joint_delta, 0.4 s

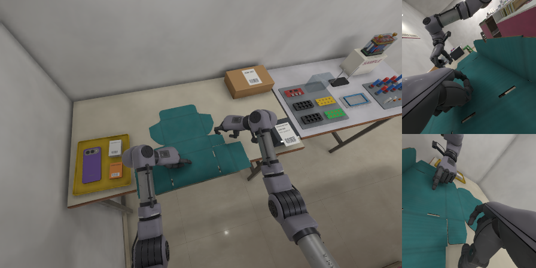R joints 58 3 48 43 -82 -60, 717 -173 860, 9 15 -98, 48 86 17, 26, tips 15 18 109, 23 74 110, 5 44 74, -11 40 66, -27 38 60. L joints 49 -4 56 48 -95 -75, 634 77 814, 2 -23 -97, -6 97 -23, 0, tips 32 -78 95, 27 -111 121, 5 -40 64, -11 -38 59, -27 -36 54. Torso joints 355. Base. Camera 342 78 1634, 45 -16 -88, -24 -97 5

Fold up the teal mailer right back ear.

R492499510498499502499t500500500i500500500m500500500r500500500l500500500 L491493506476498499500t500500500i499513505m500500500r500500500l500500500
